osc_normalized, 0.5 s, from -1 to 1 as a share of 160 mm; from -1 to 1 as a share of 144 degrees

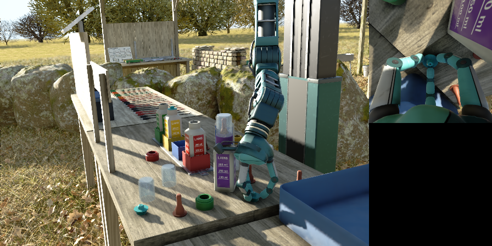R 356 367 823, 0 0 -100, -90 -43 0, 32, tips 0 -25 152, 21 12 153, -21 12 153. Base. Camera 813 1099 1250, -33 -91 -26, -93 36 -5

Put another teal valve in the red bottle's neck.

[0.001, 0.004, 0.012, 0.000, 0.000, 0.000, 0.90, 0.000, 0.024, -0.008, -0.026, -0.017, -0.015, 0.026, -0.017, -0.015, 0.000, 0.000, 0.000]
